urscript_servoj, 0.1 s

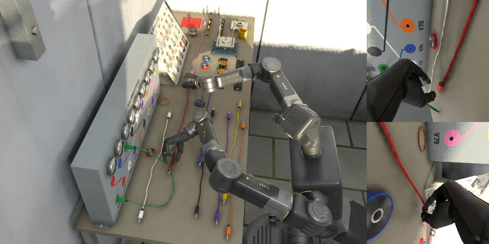R joints 136 62 -119 95 42 -75 25, 630 -513 33, 3 -76 -64, 100 -1 5, 3, tips 14 34 124, 16 59 125, 7 44 64, -10 42 58, -22 41 52. L joints 121 -9 -99 65 50 -110 45, 633 9 39, 5 77 -64, -100 2 -5, 9, tips 15 -30 124, 15 -64 126, 6 -43 74, -10 -40 66, -21 -39 59. Torso joints 110. Base. Camera 429 893 1182, 12 -70 -71, -99 -16 0
servoj([2.3703, 1.0820, -2.0683, 1.6668, 0.7295, -1.3018, 0.4316]) # right
rq_move(247) # right
set_thumb([0.014, 0.034, 0.124]) # right
set_index([0.016, 0.059, 0.125]) # right
set_middle([0.007, 0.044, 0.064]) # right
set_ring([-0.010, 0.042, 0.058]) # right
set_little([-0.022, 0.041, 0.052]) # right
servoj([2.1180, -0.1507, -1.7294, 1.1310, 0.8740, -1.9161, 0.7910]) # left
rq_move(231) # left
set_thumb([0.015, -0.030, 0.124]) # left
set_index([0.015, -0.064, 0.126]) # left
set_middle([0.006, -0.043, 0.074]) # left
set_ring([-0.010, -0.040, 0.066]) # left
set_little([-0.021, -0.039, 0.059]) # left
set_torso([0.110])
set_base([0.000, 0.000, 0.0000])

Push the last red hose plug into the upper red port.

rq_move(255) # right
set_thumb([0.014, 0.041, 0.122]) # right
set_index([0.017, 0.053, 0.123]) # right
set_ring([-0.010, 0.041, 0.057]) # right
servoj([2.0799, -0.1488, -1.7428, 1.1542, 0.8541, -1.9090, 0.8220]) # left
set_thumb([0.014, -0.030, 0.124]) # left
set_index([0.015, -0.065, 0.125]) # left
set_little([-0.021, -0.040, 0.058]) # left
set_base([0.000, 0.000, 0.0001])
